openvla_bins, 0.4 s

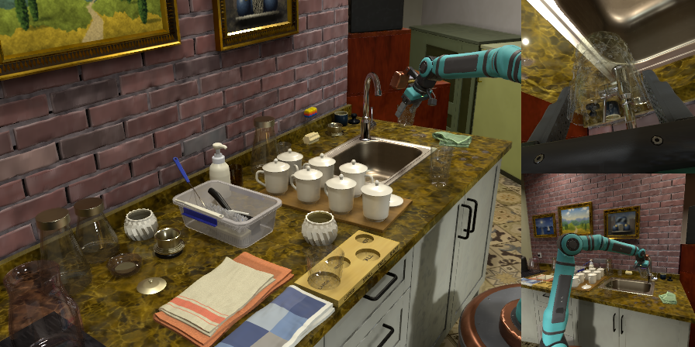R 580 -248 2078, -26 63 73, -82 26 -51, 73. Base. Camera 1549, -5 -92 -38

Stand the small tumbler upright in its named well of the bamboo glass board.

111 144 53 127 100 116 146 128 128 128
